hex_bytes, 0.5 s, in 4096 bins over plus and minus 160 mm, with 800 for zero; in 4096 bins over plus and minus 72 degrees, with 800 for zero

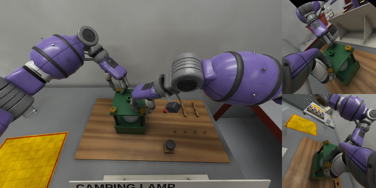R 5 350 242, 0 100 0, -90 1 44, 25, tips 14 26 124, 23 66 125, 6 66 125, -10 43 56. L -103 350 359, 1 100 0, -92 1 39, 22, tips 20 -28 124, 23 -66 125, 5 -65 125, -10 -43 55. Base. Head 0 47. Camera 1287, 0 73 68, 100 0 0

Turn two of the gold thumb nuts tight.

7FD7FF7FA8067FF206BD580C7FB7FF80080E7FF8008008008007EF83880680481382A7E1370C6380080080080680F800800800800800800800800800800800800
